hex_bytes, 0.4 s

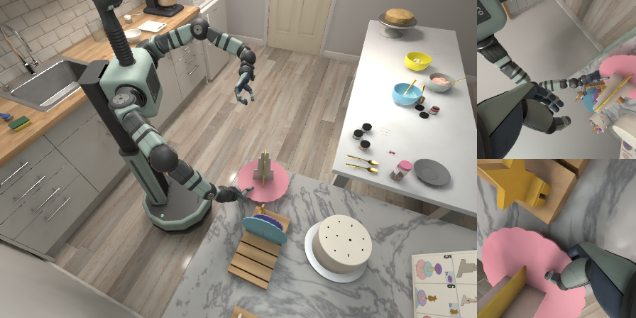R 29 984 586, 70 18 69, -6 98 -20, 0, tips 13 31 104, 18 44 106, 3 44 105, -11 42 103. L 22 666 846, 48 38 -79, 88 -19 44, 19, tips 13 -23 105, 18 -55 105, 4 -55 105, -11 -56 102. Base. Camera 1024, -3 79 62, 100 3 0

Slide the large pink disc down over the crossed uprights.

800800800800800800E487FE7BF7FF7FD8498017FF84A8067FF84B7FF800800800800800800C13800800800800800800800800800800800800800800800
